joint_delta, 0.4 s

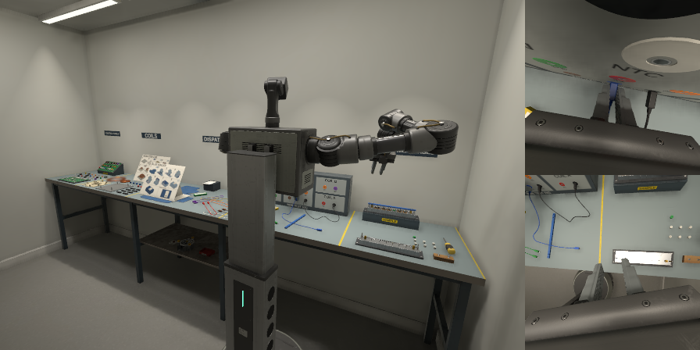R joints 126 76 -101 132 -79 10 130, 431 -396 412, 38 20 -90, 34 -94 -6, 30. L joints 77 5 -118 40 -42 -8 137, 747 173 82, 47 4 -88, 8 -100 0, 11. Torso joints 915. Base. Camera -941 -560 659, 83 51 -21, 53 -85 1

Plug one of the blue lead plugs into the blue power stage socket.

R504503502506497502503500 L530554519640487420538519 B501500499
